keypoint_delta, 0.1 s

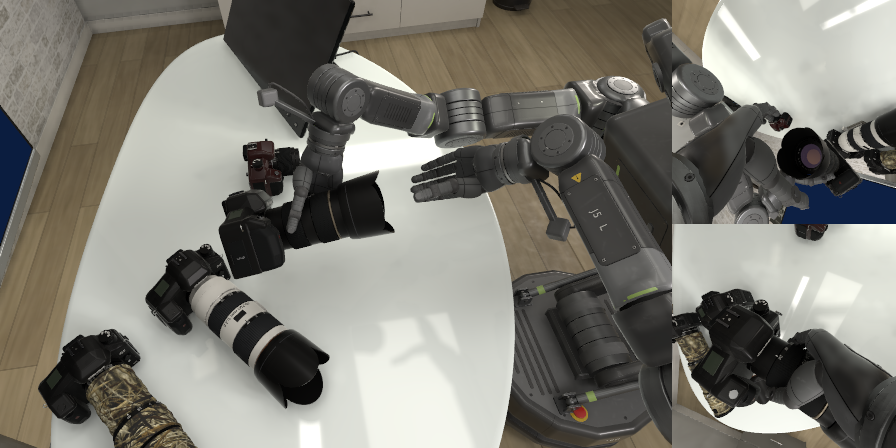R -93 582 439, -27 47 -84, -9 86 51, 68, tips 19 12 125, 19 96 124, 2 94 125, -13 88 122, -28 102 103. L 101 538 460, -97 23 -8, -13 -75 -65, 96, tips 15 25 116, 21 -118 116, 4 -119 118, -13 -120 114, -28 -116 94. Camera 1564, -4 79 61, 100 5 0

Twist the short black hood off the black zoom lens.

R502495501497512507498486493t500543487i501470500m502482498r501493500l500500500 L476508502501498497498498498t500500500i500500500m500500500r500500500l500500500
